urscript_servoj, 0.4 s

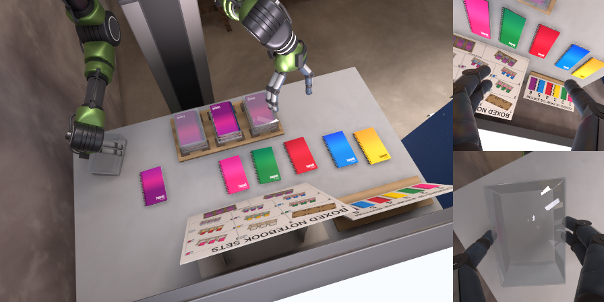R joints 16 -18 103 -40 -99 -94, 255 -342 52, -24 7 -97, 32 95 -1, 94, tips 0 -56 145, 12 56 146, -12 56 147. L joints 0 -23 141 -39 -98 -78, 377 289 261, 47 0 -88, -22 97 -12, 107, tips 0 62 145, 12 -62 147, -12 -62 147. Torso joints 760. Base. Camera 755 26 881, -40 6 -91, 27 96 -6
servoj([0.2769, -0.3100, 1.8009, -0.7012, -1.7316, -1.6420]) # right
rq_move(64) # right
set_thumb([0.000, -0.056, 0.145]) # right
set_index([0.012, 0.056, 0.146]) # right
set_middle([-0.012, 0.056, 0.147]) # right
servoj([-0.0003, -0.4100, 2.4572, -0.6811, -1.7188, -1.3690]) # left
rq_move(39) # left
set_thumb([0.000, 0.062, 0.145]) # left
set_index([0.012, -0.062, 0.147]) # left
set_middle([-0.012, -0.062, 0.147]) # left
set_torso([0.760])
set_base([0.000, 0.000, 0.0000])

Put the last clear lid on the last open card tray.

servoj([0.2433, -0.3422, 1.9545, -0.6925, -1.8450, -1.6246]) # right
rq_move(94) # right
set_thumb([0.000, -0.045, 0.146]) # right
set_index([0.012, 0.046, 0.147]) # right
set_middle([-0.012, 0.046, 0.147]) # right
set_thumb([0.000, 0.063, 0.145]) # left
set_index([0.012, -0.061, 0.147]) # left
set_base([0.000, 0.000, -0.0002])
